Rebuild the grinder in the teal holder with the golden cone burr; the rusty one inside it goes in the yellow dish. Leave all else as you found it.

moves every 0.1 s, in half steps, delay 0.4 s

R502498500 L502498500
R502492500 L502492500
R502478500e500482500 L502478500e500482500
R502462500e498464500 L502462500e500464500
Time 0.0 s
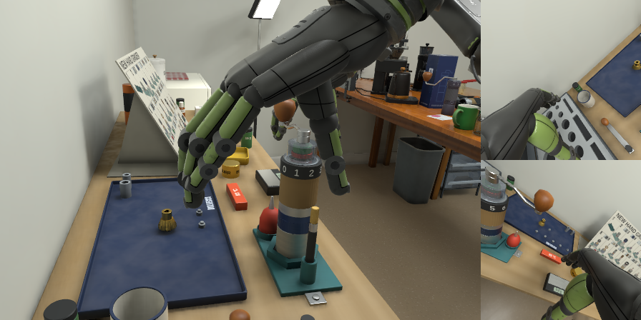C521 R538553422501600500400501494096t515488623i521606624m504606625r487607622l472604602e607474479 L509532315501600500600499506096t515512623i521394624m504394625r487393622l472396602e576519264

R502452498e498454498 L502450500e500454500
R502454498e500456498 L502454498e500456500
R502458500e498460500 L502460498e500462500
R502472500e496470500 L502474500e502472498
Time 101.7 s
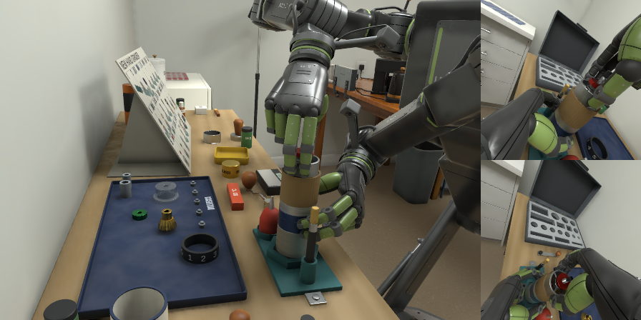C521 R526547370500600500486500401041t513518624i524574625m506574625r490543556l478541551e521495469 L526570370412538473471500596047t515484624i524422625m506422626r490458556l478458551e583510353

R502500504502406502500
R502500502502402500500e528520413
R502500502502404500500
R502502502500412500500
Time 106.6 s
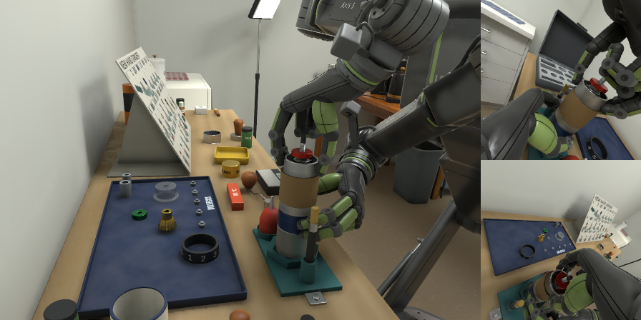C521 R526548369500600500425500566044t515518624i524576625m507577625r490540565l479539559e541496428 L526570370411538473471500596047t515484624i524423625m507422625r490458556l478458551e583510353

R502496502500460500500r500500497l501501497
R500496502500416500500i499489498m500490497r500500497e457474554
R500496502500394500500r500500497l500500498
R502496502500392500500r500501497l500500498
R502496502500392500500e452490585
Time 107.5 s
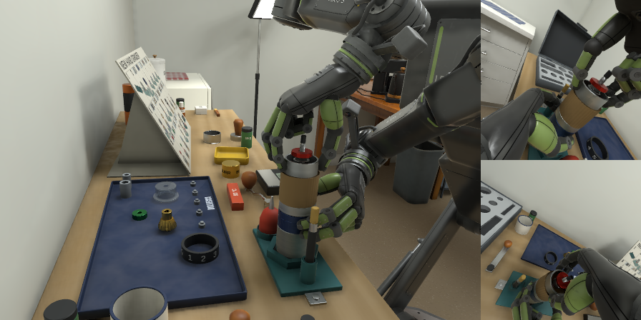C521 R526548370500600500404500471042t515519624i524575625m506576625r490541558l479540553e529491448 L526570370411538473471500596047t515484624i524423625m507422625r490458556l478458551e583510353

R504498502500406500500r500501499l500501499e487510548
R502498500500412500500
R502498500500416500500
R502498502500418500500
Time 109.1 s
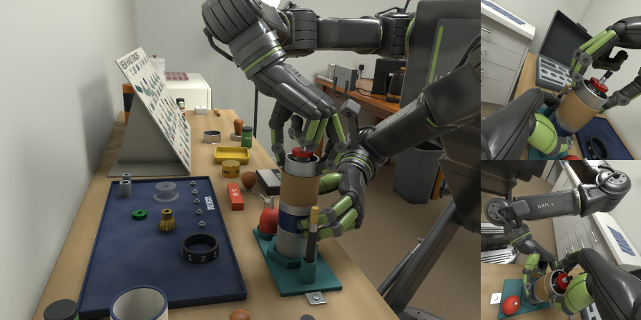C521 R526547370501600499597499476042t516519624i524575625m506575625r490542556l478542551e532505439 L526570370411538473471500596047t515485624i524423625m507422625r490458556l478458551e583510353

R502500502500502502500t500511498i499494499m500495499
R502500502500508502500t500501500i500499500m500499500
R502500502500520502500t500498500i500502500m500502500
R502500504500536502500t500497500i500505500m500504500e468506547
R500500504500564500500t501496500i500507500m500506500r500499502l500499501
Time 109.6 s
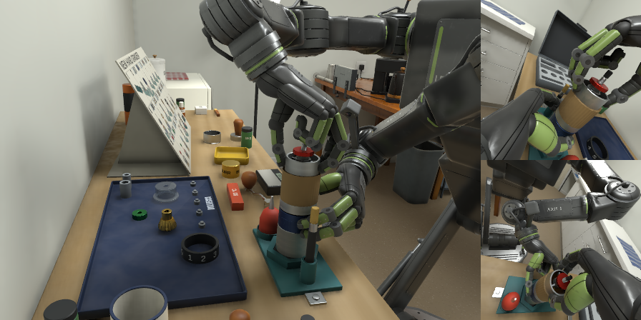C521 R526547370501600500598499481042t516518624i524575625m506575625r490542556l478542551e534504436 L527570370411538473471500596047t515485625i524423625m507422625r490458556l478458551e583510353

R500498502498588500500t501496500i500504500m500504500r500499504l501498503e449504599
R500496502498598500500t500498500i500502500r500499503l501498506
R502494502498600502500r500499506e471478591
R502496500496594502500l500500502e483454568
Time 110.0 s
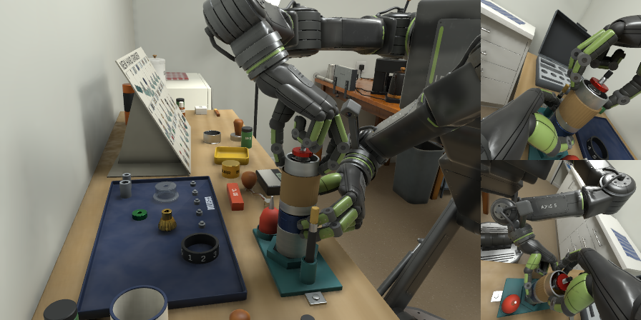C521 R526547370500600501592501461049t515514624i524578625m506578625r490542556l478542551e527506447 L526570370411538474471500596047t516485625i524423625m507422625r490458556l478458551e583510353

R502496500496586500500t500501500r500499504l500500502
R502498500498582498500r500500502
R502494498498580498500r500500502l500500502e507444507
R502498500498578500500e509454493
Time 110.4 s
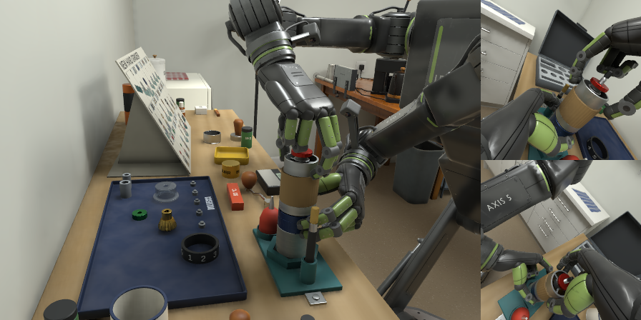C521 R526547370499600501544501410055t515511624i524581625m506581625r490541562l479539557e521500466 L526570370411538473471500596047t516485625i524423625m507422625r490458556l478458551e583510353

R504498500498582500500e504496482
R502498500498590498500e503522468
R500496498498596498500
R500496498500600500500
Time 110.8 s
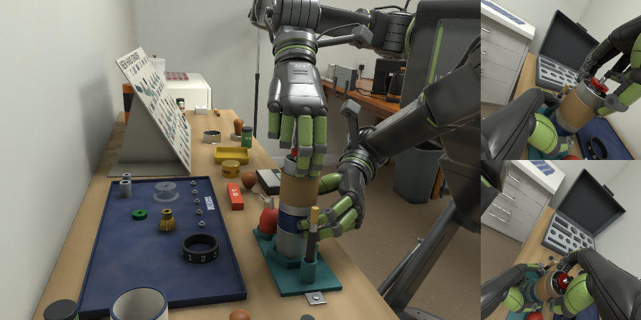C521 R526547370500600500479500402054t515512624i524581625m506581625r490540566l478539559e522489469 L526570370411538473471500596047t516485625i524423625m507422625r490458556l478458551e583510353

R500496498500604500500
R502498500500606500500e538494412
R502498502500606500500
R500496502500606500500e550506411
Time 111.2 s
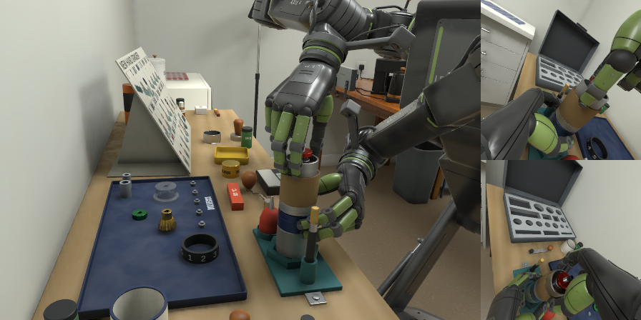C521 R526547370501600500428500431054t515512624i524581625m506581625r490540566l478539559e524491459 L526570370411538473471500596047t516484625i524423625m507422625r490458556l478458551e583510353

R502498502500606500500
R502498502500606500500
R502500504502588498500
R502500504502548500500
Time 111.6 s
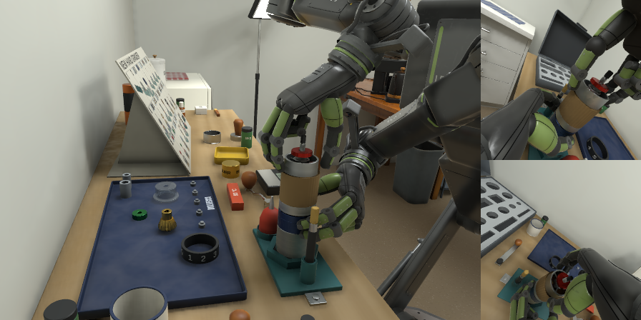C521 R526547369500600499401500511054t515512624i524581625m506581625r490540566l478539559e533491441 L526570370411538474471500596047t516485625i524423625m507422625r490458556l478458551e583510353

R502498504500514500500
hold
hold
Rt500510500i500495500m500491500
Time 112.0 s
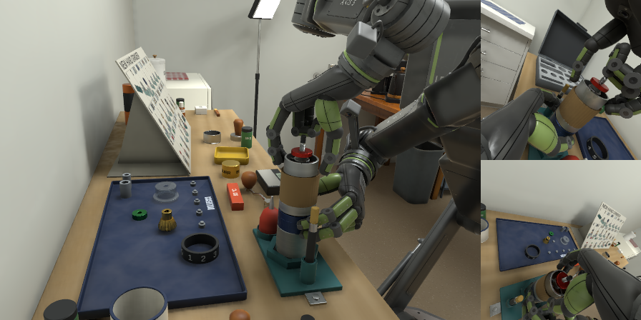C521 R526547369500600500424500565054t515512624i524581625m506581625r490540566l478539559e542495428 L526570370411538474471500596047t516485625i524423625m507422625r490458556l478458551e583510353

Rm500490500
Rt500504500i500495500m500495500 Lt499469492i498517497m499516496
Rt500499500i499500500m500499500
Rt500507499i499497500m500496499r500500499l501500500
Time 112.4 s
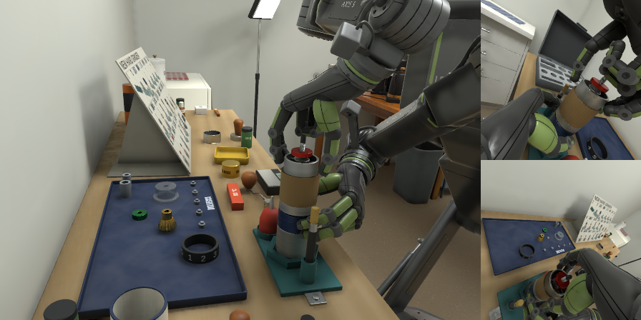C521 R526547369500600500425500566054t515513624i524581625m506581625r490540566l478539559e542495428 L526570370411538474471500596047t516485625i524423625m507422625r490458556l478458551e583510353

Rt501516497i499494499m500493498r500500497l501500498
Rt501521496i499490499m500489497
Rr500500497l501500497
R500498502500482500500t501520496i499490499m500488497r500500497e493488509
R500498500500442500500r500500497l501500498
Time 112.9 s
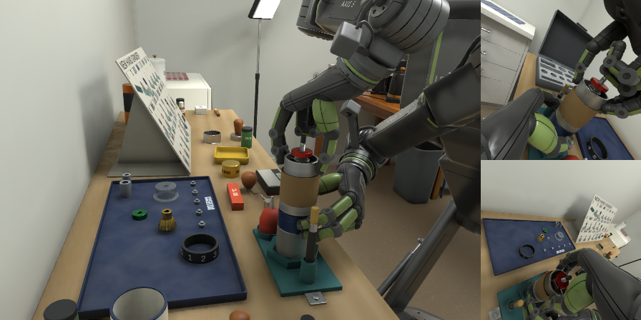C521 R526547369500600500425500566043t515518624i523577625m506576626r490540565l479539559e542495428 L526570370411538474471500596047t516484625i524422625m507422625r490458556l478458551e583510353

R500498502500406500500r500500497l500500498
R502498502500392500500
R502498500500392500500i500490498r500501497l500500498e450482585
R502498500500392500500
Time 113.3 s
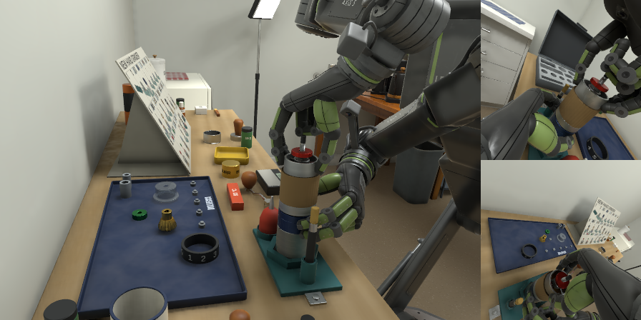C521 R526547369500600500414500551042t515520624i523576626m506576625r490540561l479539555e539493432 L526570370411538473471500596047t516484625i524422625m507422625r490458556l478458551e583510353

R504498500500390500500
R504498500500390500500r499501498l500501499e463512590
R504498502500394500500
R504500502500402500500e482512560
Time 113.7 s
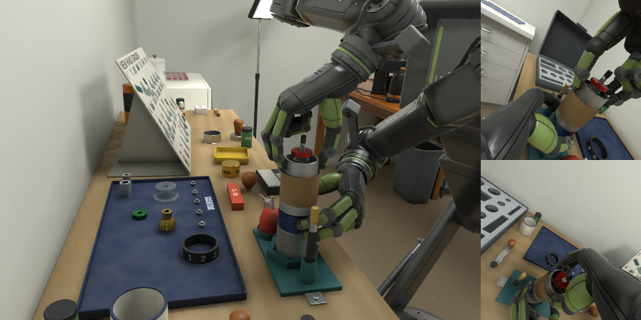C521 R526547370500600500404500473041t515519624i524576625m506575625r490541558l479540553e528490450 L526570370411538473471500596047t516484624i524422625m507422625r490458556l478458551e583510353

R504500500500408500500r500502499l500501499
R504500500500414500500
R504500502500416500500
R504500502502418500500e497536492
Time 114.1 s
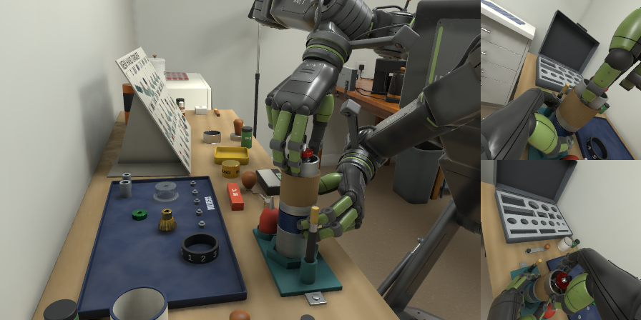C521 R526547370500600500458500409041t515519625i524576625m506575625r490541556l478541552e522492466 L526570370411538473471500596047t516484624i524422625m507422625r490458556l478458551e583510353

R502500502502418500500
R504500502500416500500e506532459
R504502502500412500500
R504500502502402500500
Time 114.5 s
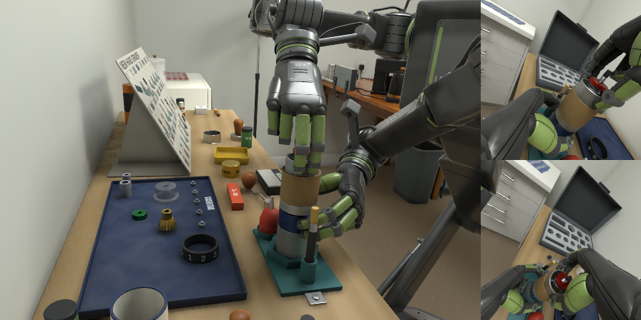C521 R526547370500600500517500402041t515519625i524575625m506575625r490543556l478541551e520499469 L526570370412538473471500596047t515484624i524422625m507422625r490458556l478458551e583510353

R504500502502398500500
R502502502502404500500e550496393
R502502504502414502500
R504500504502440502500
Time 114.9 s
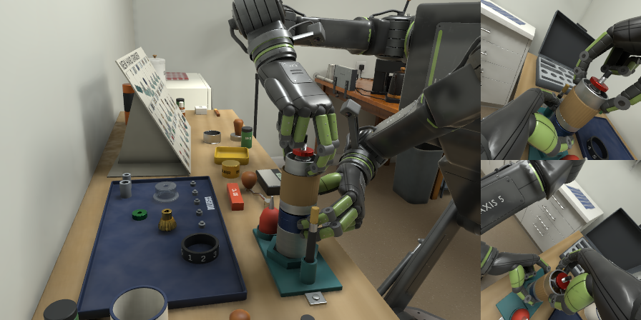C521 R526547370500600500569500427041t515519625i524575625m506575625r490543556l478541551e523505457 L526570370412538473471500596047t515484624i524422625m507422625r490458556l478458551e583510353

R505500506502474502500
R503500506
hold
R502498502500500500500
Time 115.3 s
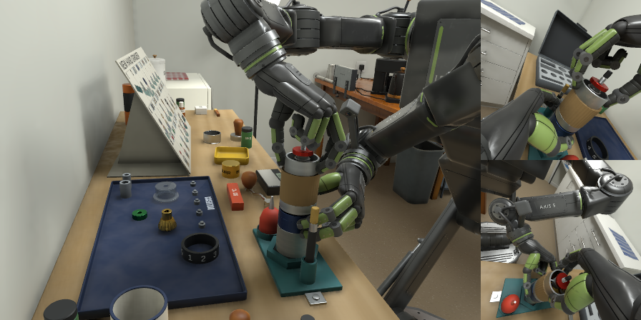C521 R526547369501600499598499480041t515519625i524575625m506574625r490543556l478541551e533504437 L526570370411538473471500596047t515484624i524422625m507422625r490458556l478458551e583510353

hold
hold
R502498504
hold
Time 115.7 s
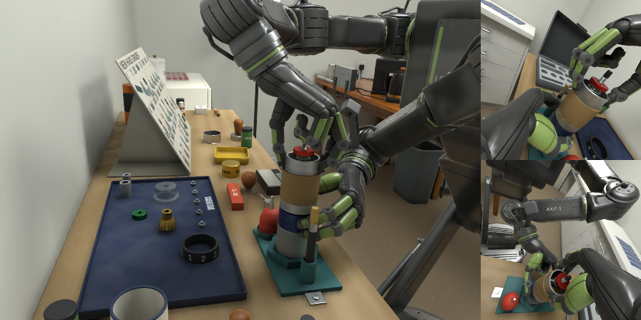C521 R526547369501600499598499481041t515519625i524575625m506574625r490543556l478541551e534504436 L526570370411538473471500596047t515484624i524422625m507422625r490458556l478458551e583510353

Rt500511498i499496499m500495499
R502500504502504502500t500501500i500499500m500499500
R502500504502512502500t500498500i500502500m500502500
R502500504502526502500t500497500i500504500m500504500
R500500504500550502500t501495500i500507500m500507500r500499502l500499501
R500498504500578502500i500504500r500497503l501497503e451506593
R500498504498594500500t500498500m501503500r500498506l501498505
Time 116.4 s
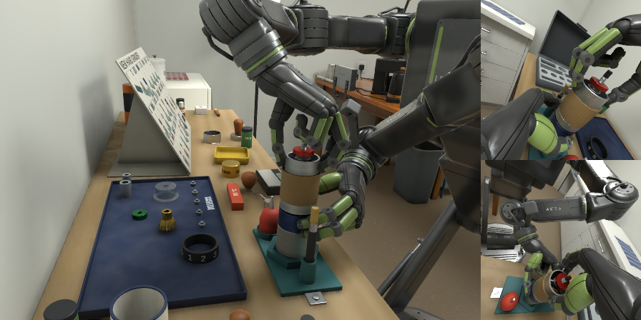C521 R526547369501600499598499479044t515516625i524576625m505575625r490543556l478541551e533504438 L526570370411538473471500596047t515484624i524422625m507422625r490458556l478458551e583510353

R502496502498600500500t500500499r500499504
R502496500498598500500t500501500l501500503e477470577
R502496500498590500500r500500502l500500502
R502496500498584500500r500500502l500500502e498442536
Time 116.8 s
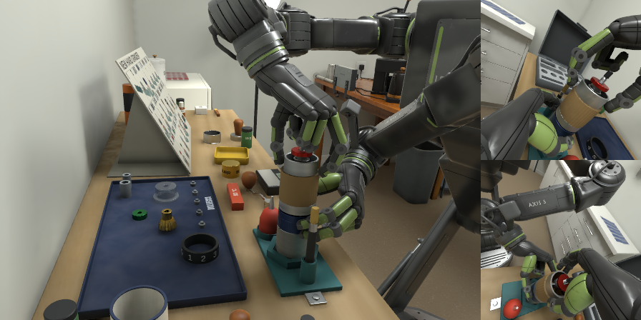C521 R526547370500600501579501439055t515511625i524581625m506581625r490541558l478539553e524505455 L526570370411538473471500596047t515484624i524422625m507422625r490458556l478458551e583510353

R504498500498580500500r500500502l500500502
R502496500498578500500r500500502
R502496498498578500500r500500502e507472489
R502496498498584500500r500500502l500500501e505496473
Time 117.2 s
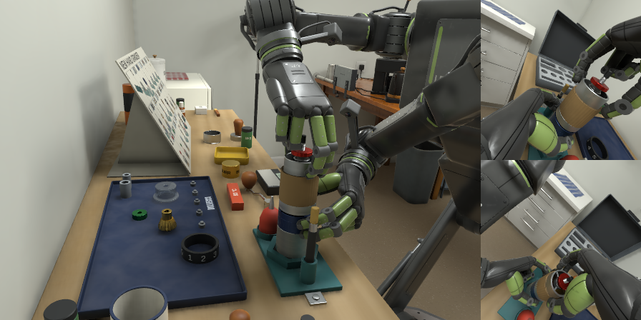C521 R526547370500600501522501402055t515512625i524581625m506582625r490540563l479539557e521497468 L526570370411538473471500596047t515484624i524422625m507422625r490458556l478458551e583510353

R502498498498592498500
R502498498498598498500
R502496498500602500500
R500496500500604500500e538482414
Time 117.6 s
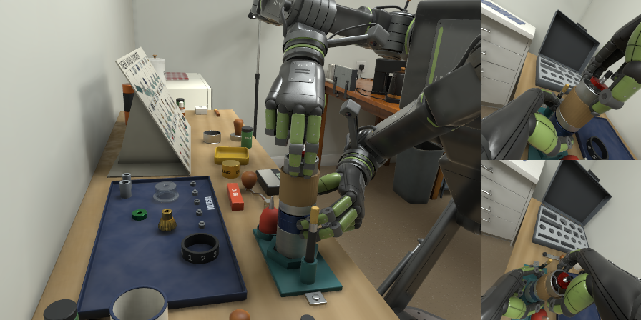C521 R526547370500600500465500406055t515512625i524581625m506582625r490540565l478539559e522490467 L526570370411538473471500596047t515484624i524422625m507422625r490458556l478458551e583510353

R500498500500604500500
R500498502500606500500
R502498502500604500500
R502498502500604500500e546540419
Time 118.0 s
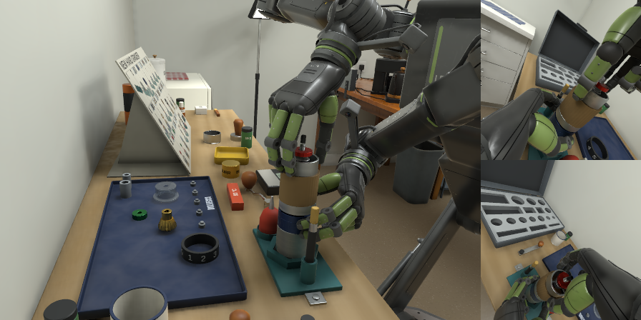C521 R526547369501600500412501453055t515512625i524581625m506582625r490540566l478539560e527487453 L526570370411538473471500596047t515484624i524422625m507422625r490458556l478458551e583510353

R502500502502600500500
R502500504502564498500
R502498504500524500500
hold
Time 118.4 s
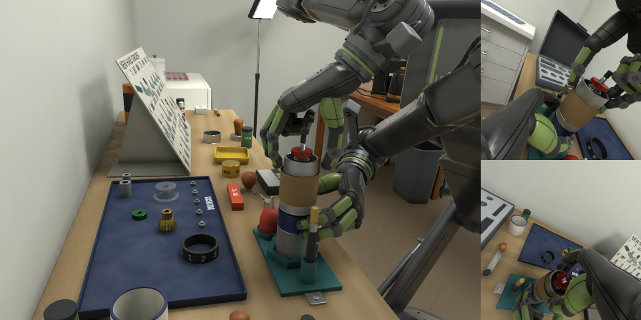C521 R526547369500600499404500528055t515512625i524581625m506582625r490540566l478539560e537491435 L526570370411538473471500596047t515484624i524422625m507422625r490458556l478458551e583510353

hold
Rt500505500i500495500m500495500
Rt500510500
Rt500504500i500495500m500495500
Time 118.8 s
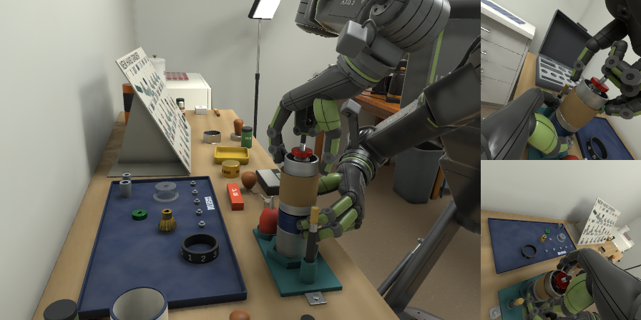C521 R526547369500600500422500563055t515512625i524581625m506582625r490540566l478539560e541494429 L526570370411538473471500596047t515484624i524422625m507422625r490458556l478458551e583510353

Rt500504500i500495500m500495500
Rt500505499i499498500m500497499l501500499
Rt501514497i499495499m500495498r500500497l501501498
R502498502500494500500t501521495i499491498m500491497l501500497
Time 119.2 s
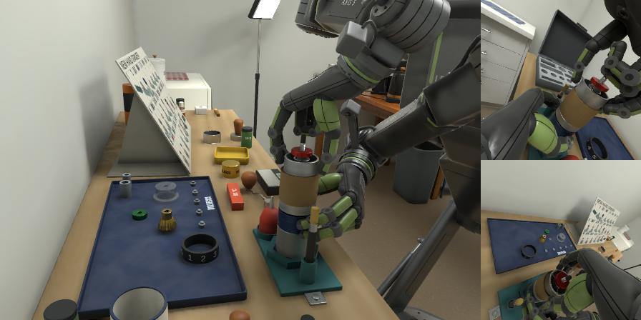C521 R526547369500600500422500563045t515518625i524577625m506578625r490540566l478539560e541494429 L526570370411538473471500596047t515484624i524422625m507422625r490458556l478458551e583510353

R502498500500460500500r500500497l501500497
R500496500500422500500t501520496i499489499m500489498r500500497
R500496502500402500500r500500497l501500498e451476573
R500496502500396500500r500500497l500500498
R502498502500396500500
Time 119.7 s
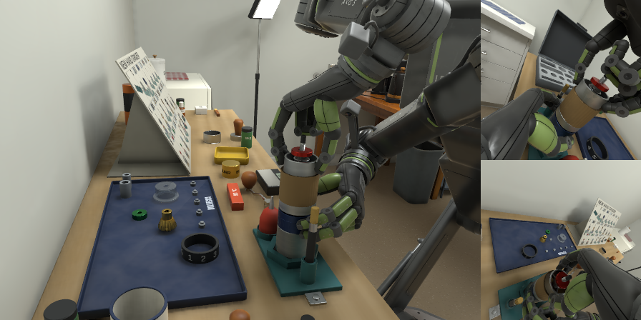C521 R526547369500600500411500546042t515520624i524576625m506576625r490540563l479539556e539493431 L526570370411538473471500596047t515484624i524422625m507422625r490458556l478458551e583510353

R504498500500396500500r500501497l500500498e458498584
R504498500500396500500
R504498502500396500500
R504498502500402498500r499501498l500501499e476520567
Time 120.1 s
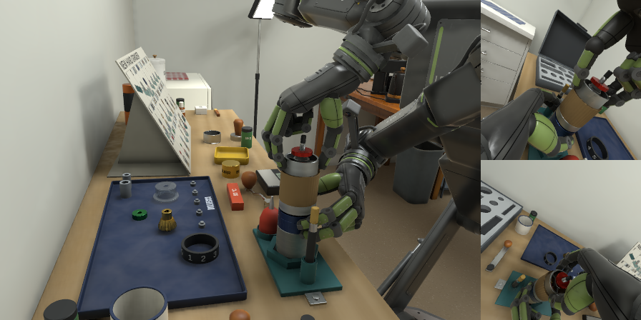C521 R526547370500600500402500481042t515519624i524576626m506576625r490540560l479539554e529490448 L526570370411538473471500596047t515484624i524422625m507422625r490458556l478458551e583510353

R504498502502406500500e485512552
R504498500502410500500
R504498500500416500500r500501499l500501499
R502498502500424500500
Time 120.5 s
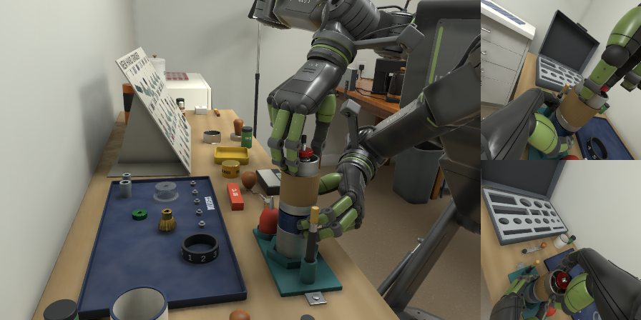C521 R526547370500600500442500419042t515519624i524576626m506576626r490541557l479539552e522492465 L526570370411538473471500596047t515484624i524422625m507422625r490458556l478458551e583510353

R502498502500452500500
R504498502500482500500e500506498
R504498502500496500500
hold
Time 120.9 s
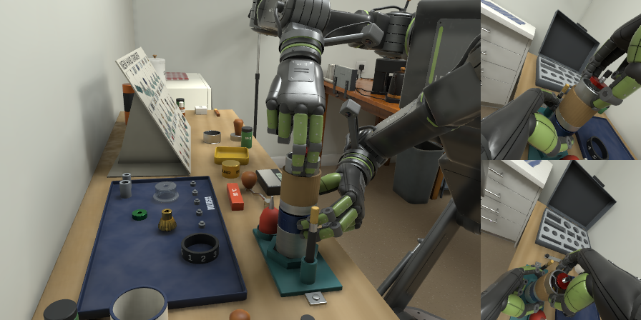C521 R526547370500600500504500400042t515519624i524575626m506576626r490542556l478541551e520498469 L526570370411538473471500596047t515484624i524422625m507422625r490458556l478458551e583510353

hold
L502500502t500477495i498514497m500513497
Lt500492499i499505499m500505499
L502498502t500501500i500499500m500499500
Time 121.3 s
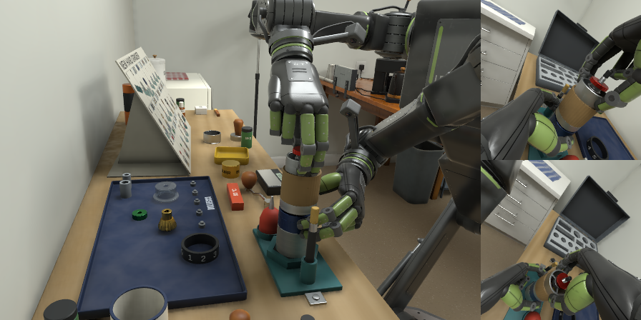C521 R526547370500600499508499400042t515519624i524575626m506576625r490542556l478541551e520499469 L526570370412538473471500596048t515485624i524422625m507422625r490458556l478458551e583510353

L504496504t500503500i500497500m500497500
L510494503t500505500i500496500m500496500
L518492504t500516500i500484500m500484500r500500503l500502503
L537486506t500524498i499474498m499475499r500501504l500501503
L553482509t500519499i499484500m499482500r500502507l500501504
Re500502500 L568470514t500509499i500493499l500500503e495458511
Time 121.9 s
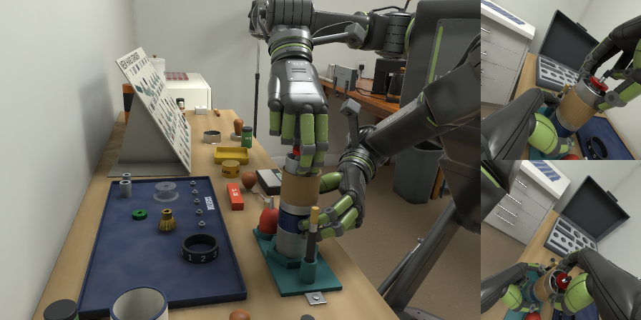C521 R526547370500600499508499400042t515519624i524575626m506576625r490542556l478541551e520499469 L527570370412539474472500596055t516488624i524418625m507418625r490458556l478458551e583510353

L572456517r500499503e485422534
L550432515498500502500r500500502l501500502e491406535
L519414512498498504500r500500502e503408526
L496412524497498512500i500501500e500416544
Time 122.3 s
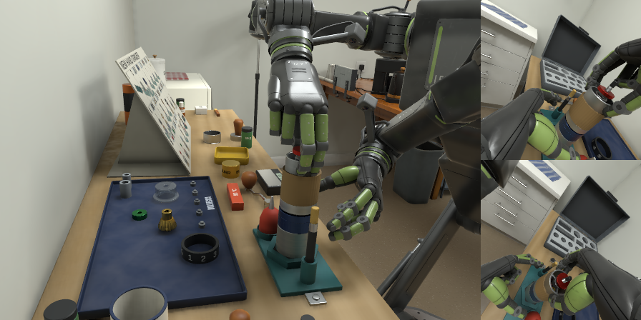C521 R526547370500600499508499400042t515519624i524575626m506576625r490542556l478541551e520499469 L539565373411538474472500596096t515511623i524396625m506395626r490460563l478459556e583506353

L484420542494500523500l500501501e493426573
L477426554491500529500e491436593
L475430557491500529500r500501501e497448593
L470444539494500523500l501500501
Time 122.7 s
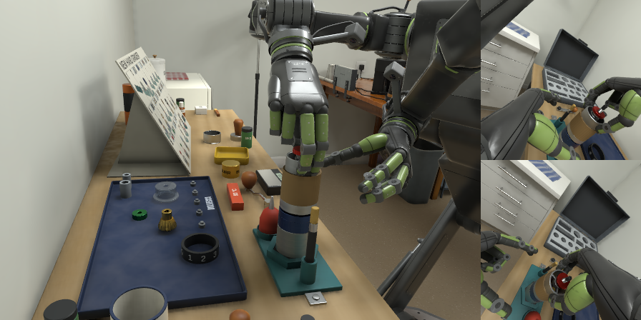C521 R526547370500600499508499400042t515519624i524575626m506576625r490542556l478541551e520499469 L543550376410534473471500596096t515511623i524396625m506395626r490459565l478460558e583486361

L466458517495500515500
L472474501l501500501e502498498
L482486496e501504486
L492494497
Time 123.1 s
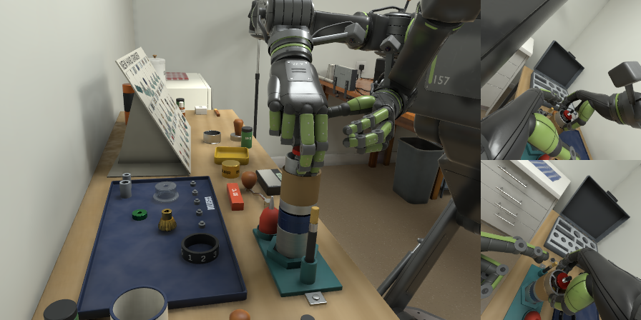C521 R526547370500600499508499400042t515519624i524575626m506576625r490542556l478541551e520499469 L537535387405515472472500596096t515511623i524396625m506395626r490460566l478461559e582475378

L500496498
hold
hold
Rt502526493i499487497m499488496l500501500 L496498496
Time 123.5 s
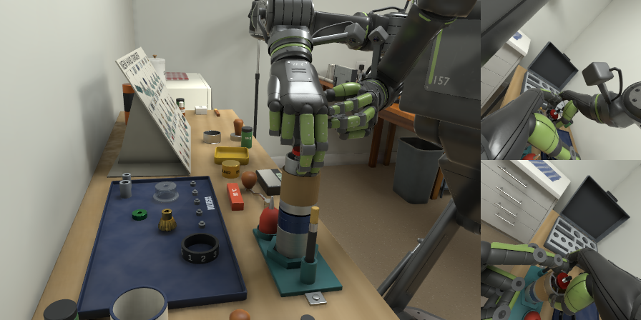C521 R526547370500600499508499400042t515519624i524575626m506576626r490542556l478541551e520499469 L532531387405512472472500596096t515511623i524396625m506395626r490460566l479461560e582475377

Rt504541485i498479495m499480493r500500501 L487500495e497512488
Rt506550478i497474492m499475490 L479502492e494522478
Rt506550477r500501500 L475502490e494526478
Rt506551476i496472491m500473489 L475500490e496522480
